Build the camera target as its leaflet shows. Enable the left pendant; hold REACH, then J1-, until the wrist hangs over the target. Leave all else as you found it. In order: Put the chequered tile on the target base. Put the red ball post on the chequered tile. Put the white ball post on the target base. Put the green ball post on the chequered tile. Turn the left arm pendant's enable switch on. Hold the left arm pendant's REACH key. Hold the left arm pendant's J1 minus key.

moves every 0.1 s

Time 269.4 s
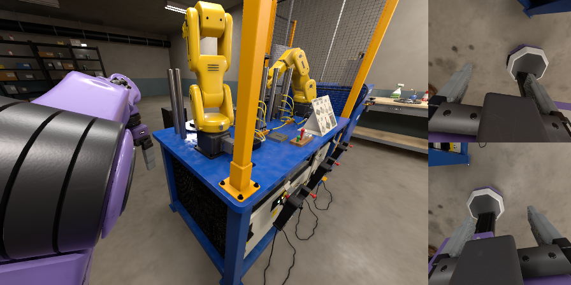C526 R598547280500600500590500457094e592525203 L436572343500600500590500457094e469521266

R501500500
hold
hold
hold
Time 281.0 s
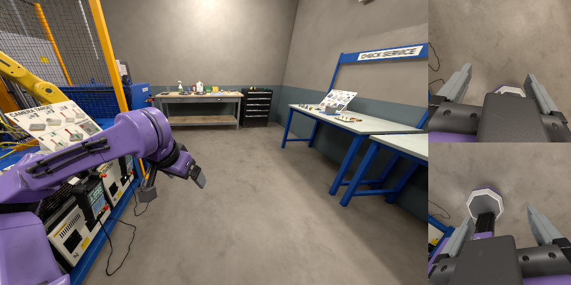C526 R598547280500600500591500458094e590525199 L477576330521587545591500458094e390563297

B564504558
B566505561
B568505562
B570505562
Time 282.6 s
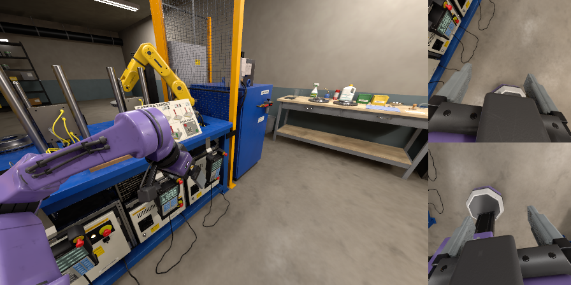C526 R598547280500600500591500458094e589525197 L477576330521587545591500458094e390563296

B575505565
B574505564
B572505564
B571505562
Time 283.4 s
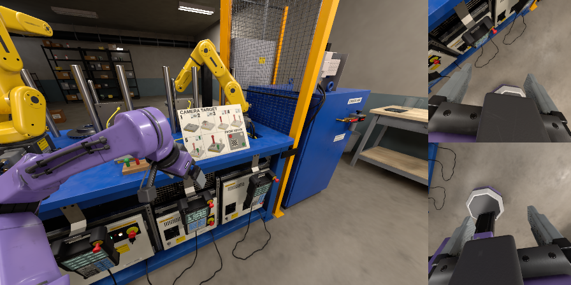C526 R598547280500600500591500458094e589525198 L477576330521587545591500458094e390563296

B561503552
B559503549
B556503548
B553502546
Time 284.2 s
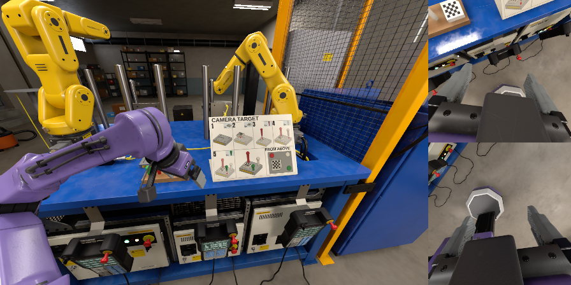C526 R598547280500600500591500458094e590525200 L477576330521587545591500458094e390563297

B538501531
B535501528
B531501526
B527500522
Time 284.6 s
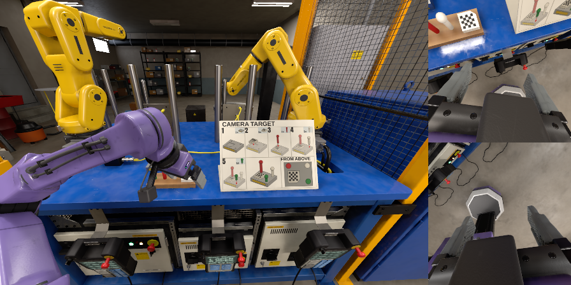C526 R598547280500600500591500458094e590525201 L477576330521587545591500458094e390563297

B523500518
R500499497 L501499499 B519500516
L501499499 B515500514
B512500511
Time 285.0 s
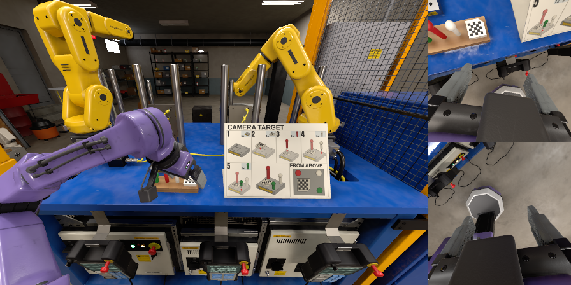C526 R598547280500600500591500458094e591525202 L478576330521587545591500458094e390563297

B508500509
B504500506
R500500499
hold
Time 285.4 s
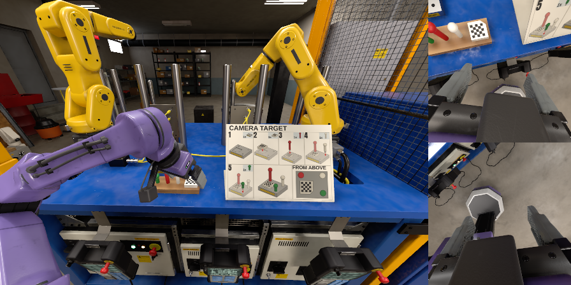C526 R598546280500600500591500458094e591525203 L478576330521587545591500458094e390563297

hold
hold
hold
hold
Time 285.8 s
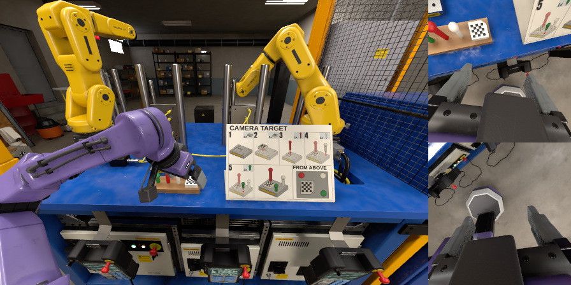C526 R598547280500600500591500458094e591525203 L478576330521587545591500458094e390563297

hold
B502500500
B511500500
B526500499
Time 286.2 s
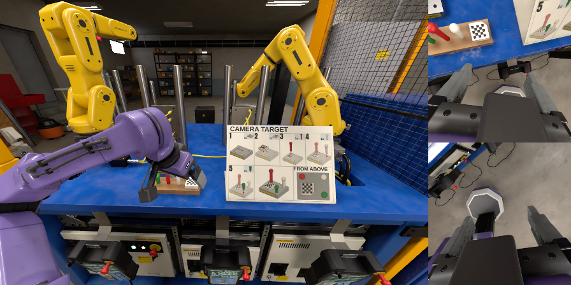C526 R598546280500600501591500458094e591525203 L478575330521586546591500458094e390563298

B539500498
B544500496
B538500497
B524500497
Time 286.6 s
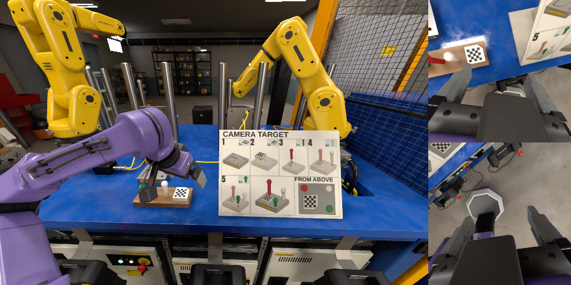C527 R598547280500600500591500458094e590525200 L477576329521587545591500458094e389563294

hold
hold
hold
hold
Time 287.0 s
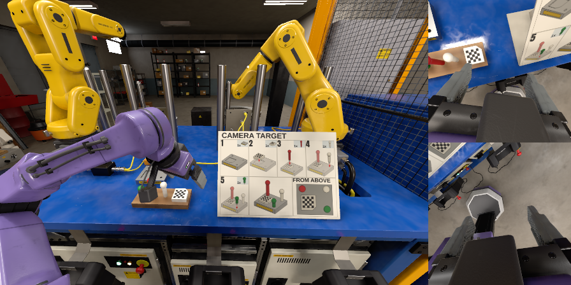C526 R598546280500600501591500458094e592525204 L478576330521587545591500458094e391563298

hold
hold
hold
hold
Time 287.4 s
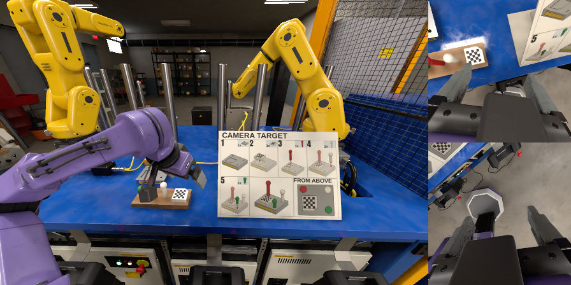C526 R598547280500600500591500458094e591525203 L478576330521587545591500458094e390563298

hold
hold
hold
hold
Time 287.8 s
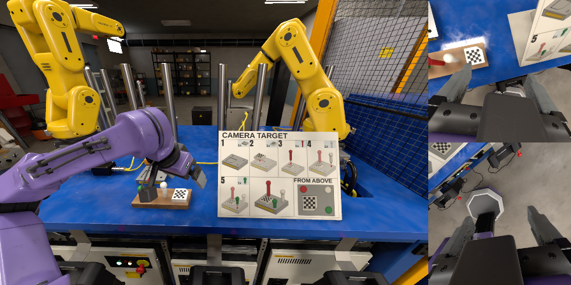C526 R598547280500600500591500458094e591525203 L478576330521587545591500458094e390563297

L494507507495496502492
L489515515489491504483
L485520520485488506500
L485520521484487506494
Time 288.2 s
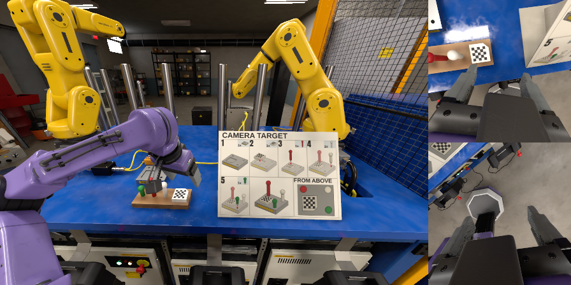C526 R598547280500600500591500458094e591525203 L474580334513592536594500466071e391563298

L485520520483487505500
L485520519483486505495
L485520519483486504500
L485519520483487504500
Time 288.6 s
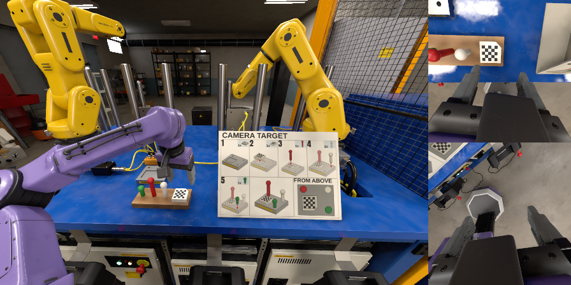C526 R598547280500600500591500458094e591525203 L469587341504598518598500482066e394561301

L486519520483487503500
L487519519484488502500
L490514514489491501500
L494507508494495500500
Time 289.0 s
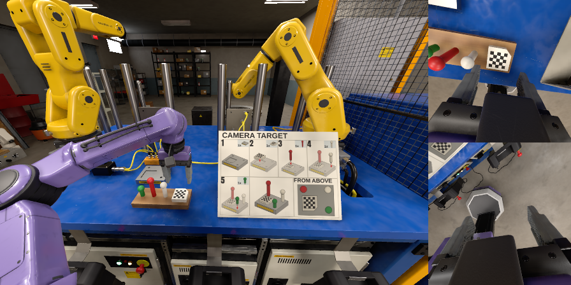C526 R598547280500600500591500458094e591525203 L465593347500600501600500494066e397560303

hold
hold
hold
hold
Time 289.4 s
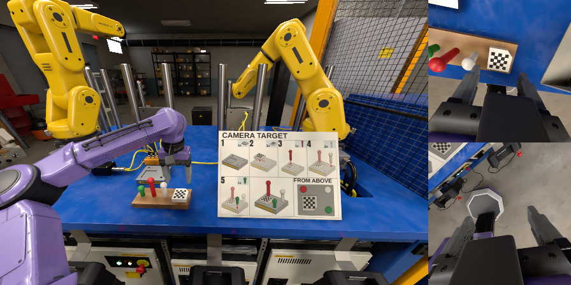C526 R598547280500600500591500458094e591525203 L465593347500600500600500495066e397561303

L501522500e496513503
L501542500e493522504
L500551500
L500544500
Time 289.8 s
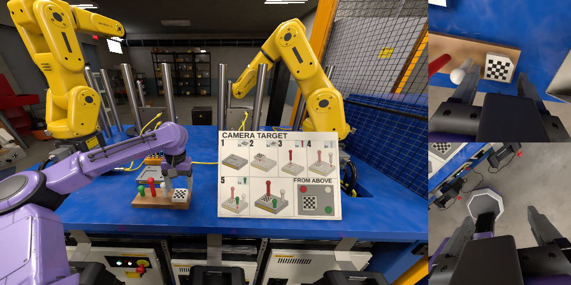C526 R598547280500600500591500458094e591525203 L465605347500600500600500495066e395566304

L500528499
L500513499
hold
L500500500500500500460
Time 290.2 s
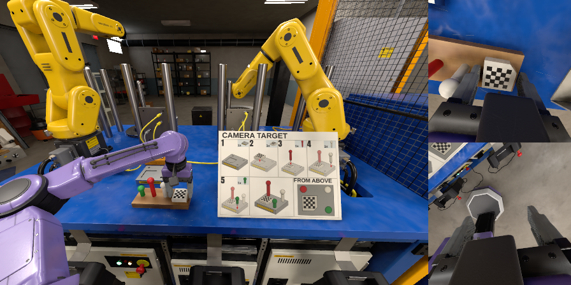C526 R598547280500600500591500458094e591525203 L465610347500600500600500495066e394569304

L500500500500500500460
L500500500500500500460
L500500500500500500490
L500498500500500500490
L500489500500499500490
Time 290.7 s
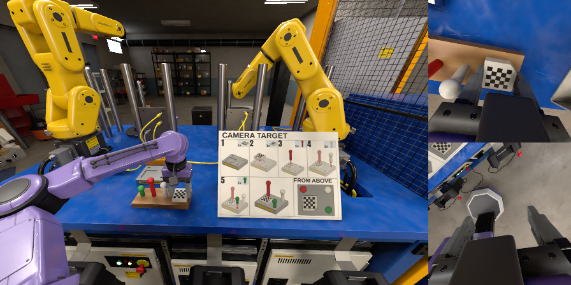C526 R598547280500600500591500458094e591525203 L465610347500600500600500495053e394569304

L500480500
L500481499
hold
L500496500
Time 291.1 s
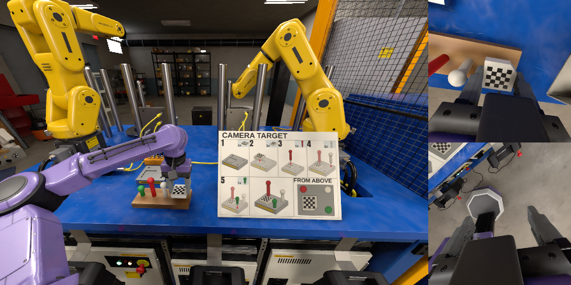C526 R598547280500600500591500458094e591525203 L465605347500600500600500496053e395566304

hold
hold
hold
L500477500
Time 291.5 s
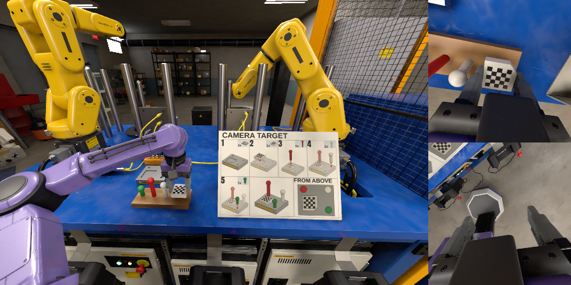C526 R598547280500600500591500458094e591525203 L465605347500600500600500496053e395566304

L499457501500501500500
L495450504500505500500e508482499
L490460507500511501500
L484476512500516501500
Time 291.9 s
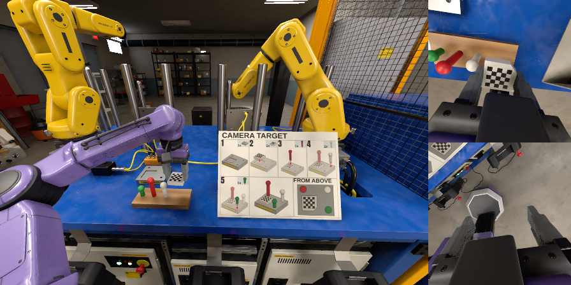C526 R598547280500600500591500458094e591525203 L463590349500600500599500489053e397561304

L480488516500521501500
L477494517500523500500
L476496518500524500500
L476496517500523500500
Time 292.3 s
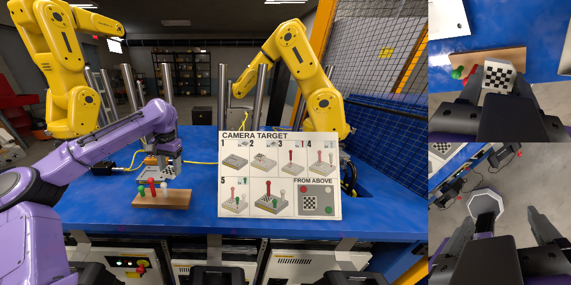C526 R598547280500600500591500458094e591525203 L456588355500600500593500463053e396562303

L477496517500523500500
L478496517500524500500
L478496517500524500500
L477497518501524500500
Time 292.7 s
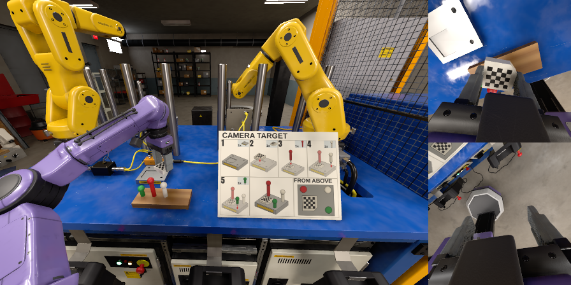C526 R598547280500600500591500458094e591525203 L448586361500600499579499439053e396564304

L476497518501524500500
L476499518501523500500
L476500518500523500500e500501500
L477502518500523501500
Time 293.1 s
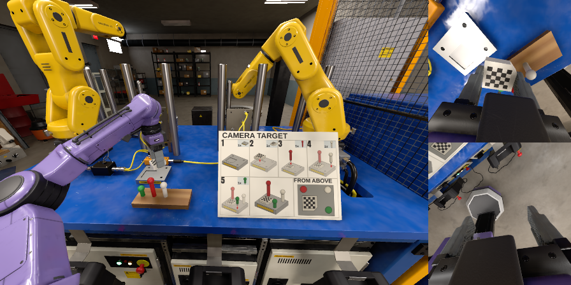C526 R598547280500600500591500458094e591525203 L440586367501600500559499419053e395566304

L477503517500524501500
L477506517500524500500
L477509516500524500500e499505501
L477514517500524500500
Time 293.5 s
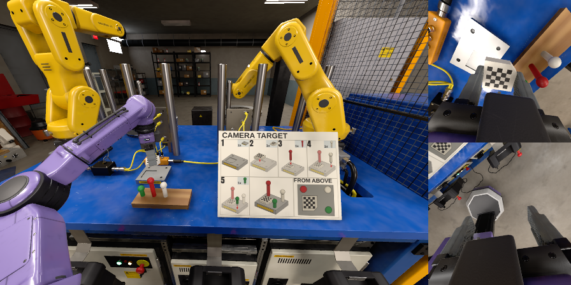C526 R598547280500600500591500458094e591525203 L432588373500600499534499406053e396567305

L476519518501524500500
L476527519501524500500
L476533518501523500500
L479537515500520500500
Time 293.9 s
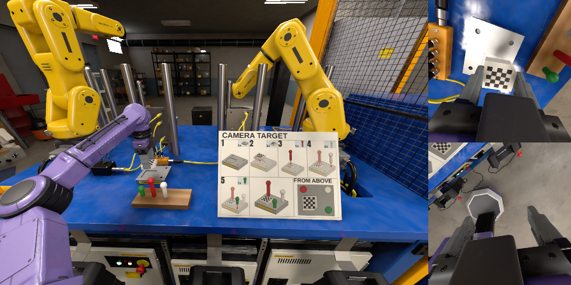C526 R598547280500600500591500458094e591525203 L424598379500600499507499400053e395571306

L483537512500516500500
L490527507501510500500
hold
hold
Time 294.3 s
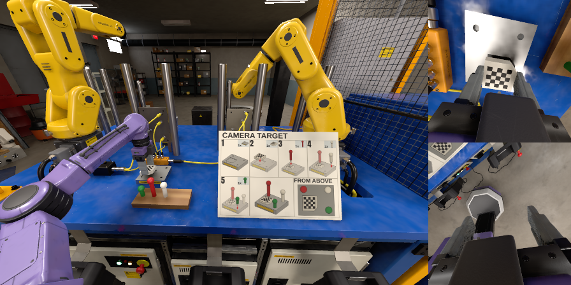C526 R598547280500600500591500458094e592525203 L421606381500600500496500400053e394575306

hold
hold
hold
L501504500502500497500
L501507500505500495500
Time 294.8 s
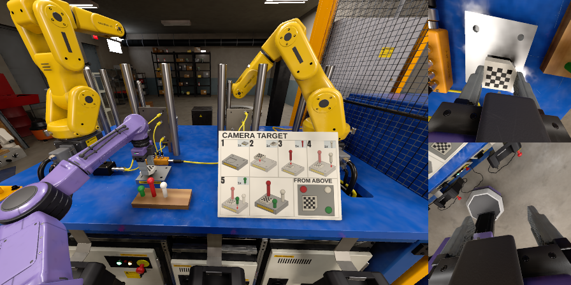C526 R598547280500600500591500458094e591525203 L421607381502600501496501400053e393575305

L500509500504500495500
L499508500
L499506499
hold
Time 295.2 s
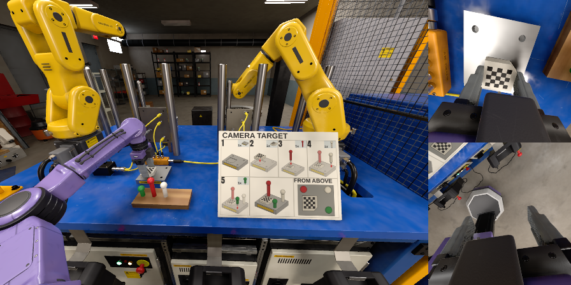C526 R598547280500600500591500458094e592525203 L421610381505600504496504400053e391578303

L499501498
hold
hold
L499501499499500502500
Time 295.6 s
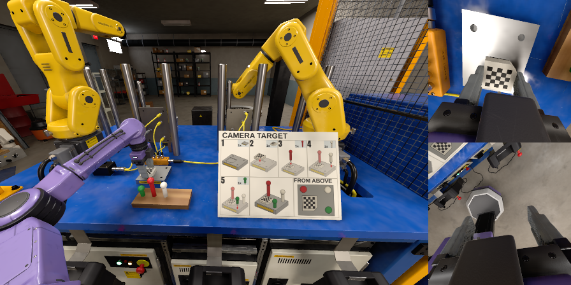C526 R598547280500600500591500458094e592525203 L420610381505600504496504400053e390578303

L500502500498500503500
L501502500497500503500
L501502500497500503500
L501502500497499503500
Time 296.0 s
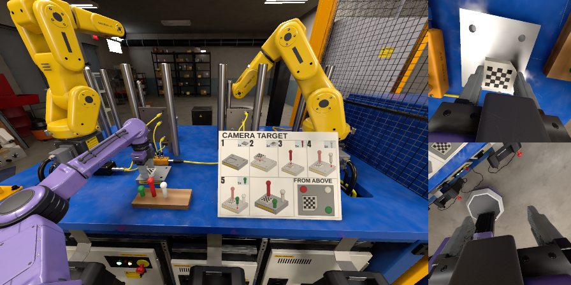C526 R598547280500600500591500458094e591525203 L421611381502600501496501400053e392577304

L500503500
L501503501
hold
L501502500
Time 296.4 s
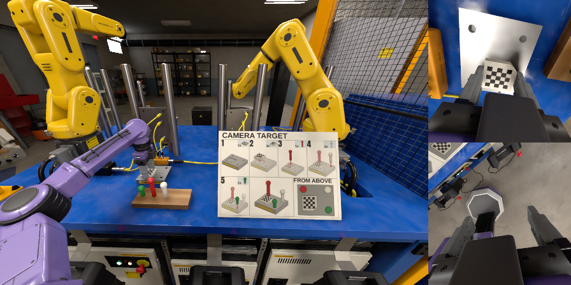C526 R598547280500600501591500458094e591525203 L421611381500600499497499400053e393577305

L500502500
hold
hold
L500501500499500500513
hold
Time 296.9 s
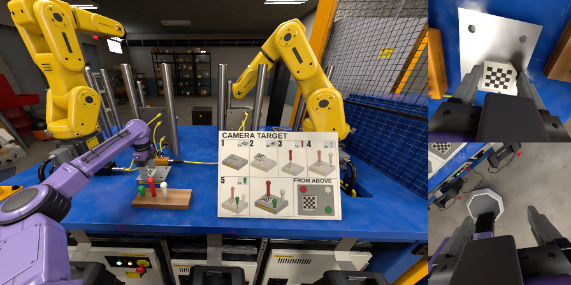C526 R598547280500600500591500458094e591525203 L421612381500600499497499400066e392577305

hold
L500495500
L501476499
L502455497500498499495
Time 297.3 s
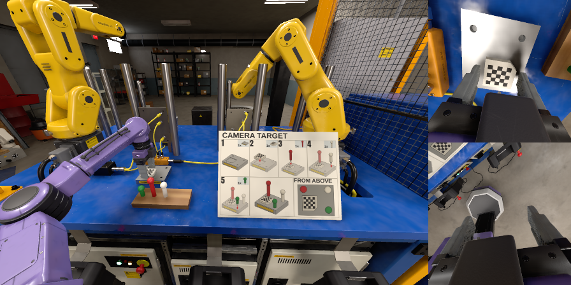C526 R598547280500600500591500458094e592525203 L421608381500600499497499400066e393576305

L504441492501492497500
L507438487501485495496e505480499
L509441483501479494500e502478494
L511446481501477493497e500475490
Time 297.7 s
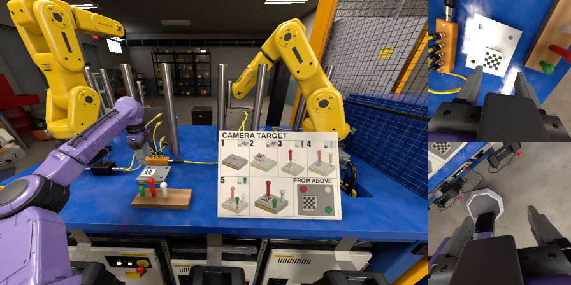C526 R598547280500600500591500458094e591525203 L423587377506600501514500401054e395569305

L511456481501477493500
L510467481502477493496
L510478482502477493500
L509486483503477493496
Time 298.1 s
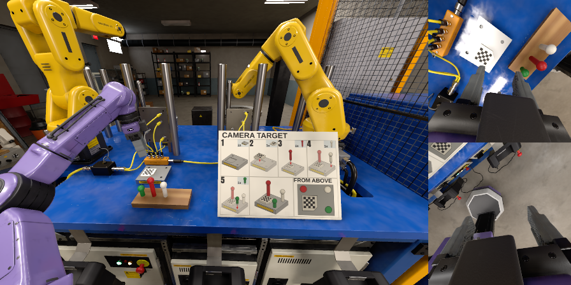C526 R598546280500600500591500458094e591525203 L426576371513599506540500409046e392564301

L510492483503477493500
L510495483503477494496
L510497482503477494500
L510498482504477494500
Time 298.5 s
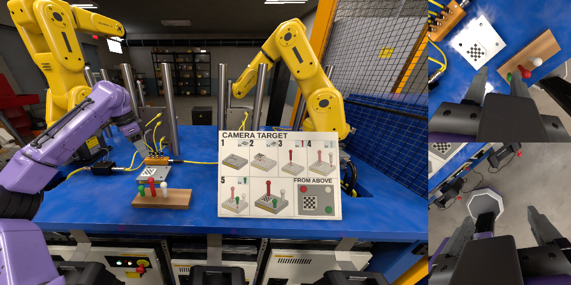C526 R598546280500600500591500458094e591525203 L430574365517597515564500423042e387567296

L509500482504477494500
L509500483505477495496
L509500483506477496500e491519494
L509500483506477496500
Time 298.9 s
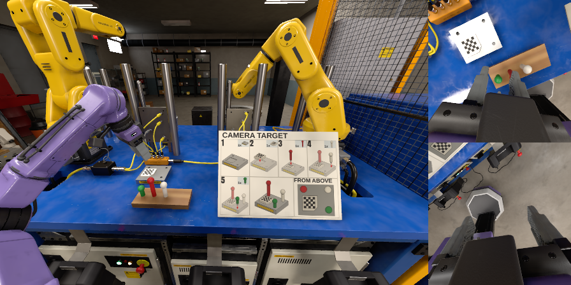C526 R598546280500600500591500458094e591525203 L433574359517595526582501443038e383573293

L508501483506477496500
L507502484506477496496
L507503483506477497500
L507505483506477497500
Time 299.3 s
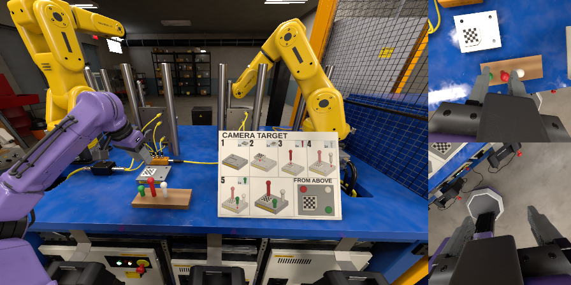C526 R598546280500600500591500458094e591525203 L435575353512592537595500467034e381579291

L508506482506477498500
L508509482507477498500
L507510482507477499500
L506511483507478499500
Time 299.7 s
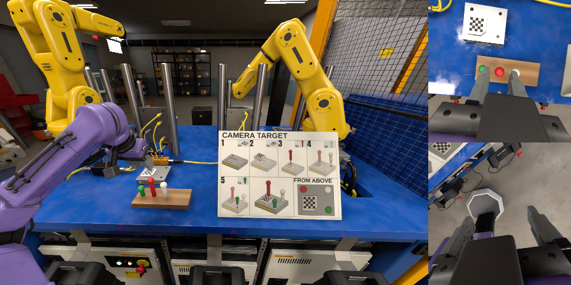C526 R598547280500600500591500458094e591525203 L438578347503588547600500494034e380582289

L504508488504485500500
L502504493502492500500
hold
hold
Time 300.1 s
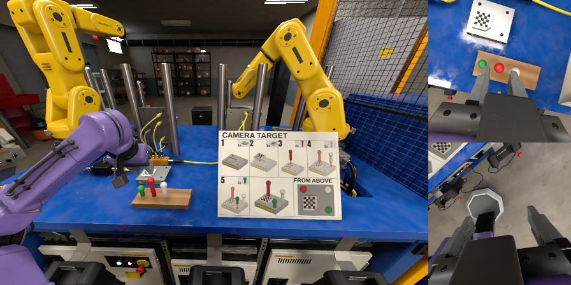C526 R598547280500600500591500458094e591525203 L438580345498587550600500504034e379583289

L500500500
hold
L501508503
L501523507
L501534511
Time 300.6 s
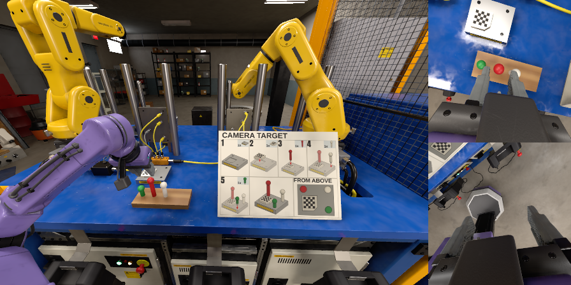C526 R598547280500600500591500458094e591525203 L439584346498587549600500504034e379584289

L500536512
L500532511e495514493
L500528509501500500500
L500521507
